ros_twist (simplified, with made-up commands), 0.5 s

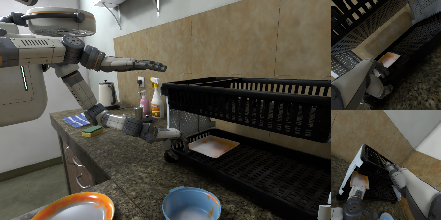R 407 283 334, 23 40 -89, 48 75 46, 29, tips 55 104 74, 27 143 97, 5 153 102, -17 141 102, -40 123 85. L 451 431 64, 18 37 -91, -37 -83 -41, 30, tips 15 -24 124, 23 -69 126, 6 -70 125, -10 -40 66, -22 -39 60. Camera 904 -139 414, -66 72 -23, 74 67 -5

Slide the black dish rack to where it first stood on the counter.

right_twist: {linear: {x: 0.000, y: 0.000, z: 0.000}, angular: {x: 0.00, y: 0.00, z: 0.00}}
right_gripper: {position: 0.029}
right_thumb: {thumb_x: 0.000, thumb_y: 0.000, thumb_z: 0.000}
right_index: {index_x: 0.000, index_y: 0.000, index_z: 0.000}
right_middle: {middle_x: 0.000, middle_y: 0.000, middle_z: 0.000}
right_ring: {ring_x: 0.000, ring_y: 0.004, ring_z: -0.004}
right_little: {little_x: 0.000, little_y: 0.000, little_z: 0.000}
left_twist: {linear: {x: 0.000, y: 0.000, z: -0.006}, angular: {x: 0.00, y: 0.00, z: 0.00}}
left_gripper: {position: 0.030}
left_thumb: {thumb_x: 0.000, thumb_y: 0.000, thumb_z: 0.000}
left_index: {index_x: 0.000, index_y: 0.000, index_z: 0.000}
left_middle: {middle_x: 0.000, middle_y: 0.000, middle_z: 0.000}
left_ring: {ring_x: 0.000, ring_y: 0.000, ring_z: 0.000}
left_little: {little_x: 0.000, little_y: 0.000, little_z: 0.000}
